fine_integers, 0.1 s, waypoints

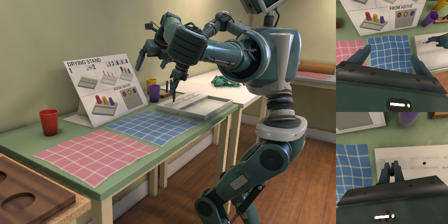R 468 -16 98, 33 6 -94, 17 -99 0, 13. L 401 268 262, 55 -20 -81, -34 -94 -1, 110. Base. Camera -258 1165 436, 51 -80 -31, -84 -54 3
46801,-1592,9838,-30575,-2613,-5290,1257,40070,26796,26249,28513,-5072,9230,11000,0,0,0

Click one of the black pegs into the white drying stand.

47345,-1167,9459,-30567,-2786,-5293,9,40117,26800,26283,28494,-5018,9220,11000,-13,16,6
